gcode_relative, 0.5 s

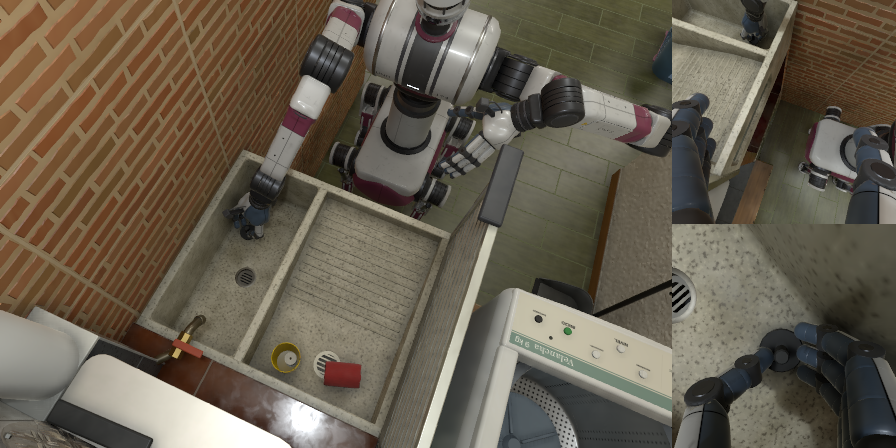R 703 -291 37, 25 -25 -94, -58 -81 6, 21, tips 0 -19 144, 23 18 146, 0 19 147, -23 19 147. L 450 142 415, 16 -67 -73, -96 -27 4, 126, tips 0 76 145, 23 -74 147, 0 -74 147, -23 -74 147. Camera 1098 96 1253, -38 -12 -92, -40 92 5

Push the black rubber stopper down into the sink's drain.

T1 G91 G1 X-0.3 Y-0.2 Z-0.5 A0.0 B0.0 C0.0 S11.8
T1 M100 (thumb) 0.0 3.7 0.1
T1 M100 (index) 0.0 -3.6 -0.1
T1 M100 (middle) 0.0 -4.8 -0.6
T1 M100 (ring) 0.0 -3.9 0.1
